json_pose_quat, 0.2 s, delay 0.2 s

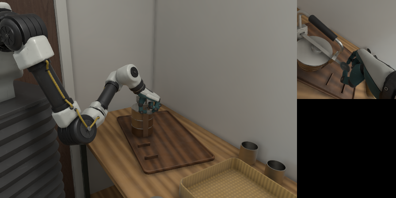R 424 -392 967, -2 -1 -100, 74 -67 0, 13, tips 18 27 107, 18 65 108, 6 45 63, -10 43 56, -22 42 51. Base. Camera -469 -818 1434, 84 41 -37, 45 -89 2
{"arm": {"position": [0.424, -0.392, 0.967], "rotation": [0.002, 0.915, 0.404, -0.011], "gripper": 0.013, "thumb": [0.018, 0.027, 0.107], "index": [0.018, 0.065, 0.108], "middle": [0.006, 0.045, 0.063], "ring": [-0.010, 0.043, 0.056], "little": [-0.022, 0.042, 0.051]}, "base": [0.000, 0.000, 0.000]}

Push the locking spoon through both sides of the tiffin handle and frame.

{"arm": {"position": [0.442, -0.378, 0.967], "rotation": [0.005, 0.920, 0.392, -0.016], "gripper": 0.000, "thumb": [0.015, 0.030, 0.104], "index": [0.019, 0.058, 0.105], "ring": [-0.011, 0.043, 0.056]}}
